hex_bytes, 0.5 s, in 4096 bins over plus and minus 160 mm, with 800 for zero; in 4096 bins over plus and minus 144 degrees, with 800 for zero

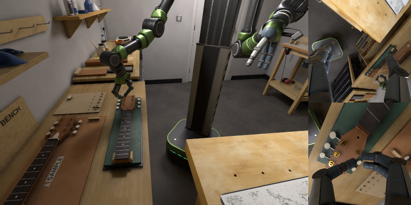R -186 455 736, -10 99 -10, -69 -14 -71, 12, tips 0 -15 129, 12 14 130, -12 14 131. L 397 210 573, -24 96 -17, -78 -29 -56, 126, tips 0 75 145, 12 -74 147, -12 -74 147. Base. Camera 557, -1 56 83, 100 2 0

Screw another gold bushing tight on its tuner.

80580C7C87D1809801E74800800800800800800800800800800800800800800800000800800800800800800800800800800800800
